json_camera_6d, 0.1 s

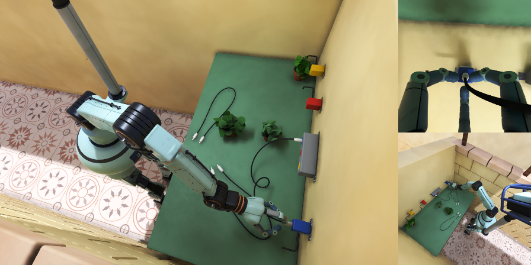R 286 307 810, 91 40 7, 40 -92 -3, 23, tips 0 -20 133, 17 8 133, -17 9 132. Base. Camera 1043, -15 -47 -87
{"arm": {"position": [0.286, 0.307, 0.810], "rotation": [-0.050, -0.055, 0.997, 0.402, -0.915, -0.030], "gripper": 0.023, "thumb": [0.000, -0.020, 0.133], "index": [0.017, 0.008, 0.133], "middle": [-0.017, 0.009, 0.132]}, "base": [0.000, 0.000, 0.000]}

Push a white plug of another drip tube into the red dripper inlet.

{"arm": {"position": [0.278, 0.302, 0.804], "rotation": [-0.163, -0.055, 0.985, 0.488, -0.872, 0.032], "gripper": 0.032, "thumb": [0.000, -0.024, 0.133], "index": [0.022, 0.011, 0.132], "middle": [-0.021, 0.012, 0.132]}, "base": [0.000, 0.000, 0.000]}
